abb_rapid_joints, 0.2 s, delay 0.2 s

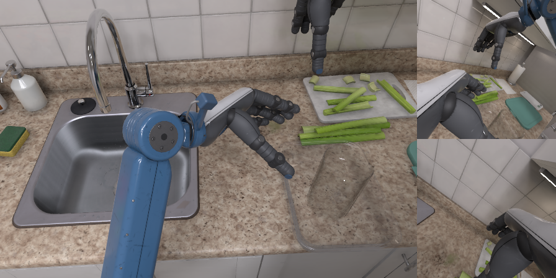R joints 88 22 -77 100 -126 93 -107, 769 35 296, 0 0 -100, 100 0 0, 136, tips 21 -15 175, 30 148 177, 6 149 178, -18 150 173, -40 147 146. L joints 9 25 2 129 77 -78 40, 558 114 220, -23 -85 -48, -97 26 0, 136, tips 21 15 175, 30 -147 177, 5 -149 178, -18 -149 173, -39 -144 148. Torso joints 467. Camera 161 273 674, 66 0 -75, -4 -100 -4
T_ROB_R: MoveAbsJ [88.4,21.5,-76.9,100.0,-125.7,93.2,-106.8], vmax, fine, tool0;
T_ROB_R: g_MoveTo 136.3;
T_ROB_R: Set_thumb [21.2,-15.5,175.3];
T_ROB_R: Set_index [29.9,148.4,177.0];
T_ROB_R: Set_middle [5.6,149.1,178.0];
T_ROB_R: Set_ring [-17.8,149.7,172.7];
T_ROB_R: Set_little [-39.9,147.0,145.9];
T_ROB_L: MoveAbsJ [9.1,25.3,1.9,128.9,76.6,-77.9,40.2], vmax, fine, tool0;
T_ROB_L: g_MoveTo 136.3;
T_ROB_L: Set_thumb [21.2,15.4,175.3];
T_ROB_L: Set_index [29.8,-147.5,177.3];
T_ROB_L: Set_middle [5.4,-149.4,178.4];
T_ROB_L: Set_ring [-18.0,-149.5,173.1];
T_ROB_L: Set_little [-39.2,-143.9,147.5];
Set_torso [466.9];

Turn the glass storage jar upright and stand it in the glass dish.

Stop;
